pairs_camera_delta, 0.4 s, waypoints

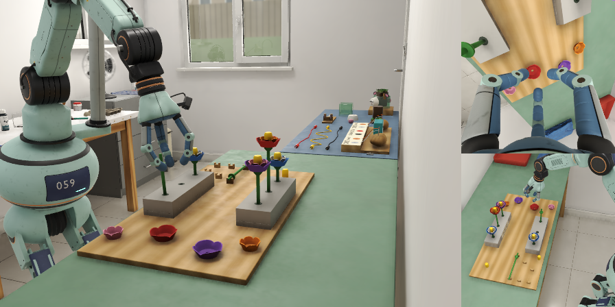R -126 17 929, 26 96 9, 30 1 -95, 36, tips 0 -26 146, 22 13 146, -23 13 146. Base. Camera 406, -3 -97 -25

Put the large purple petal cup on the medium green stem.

position x=+23 y=+48 z=-42 rotation rx=-1.1 ry=+25.1 rz=-5.1 thumb thumb_x=+0 thumb_y=+0 thumb_z=+0 index index_x=+0 index_y=+0 index_z=-1 middle middle_x=+0 middle_y=+0 middle_z=+0
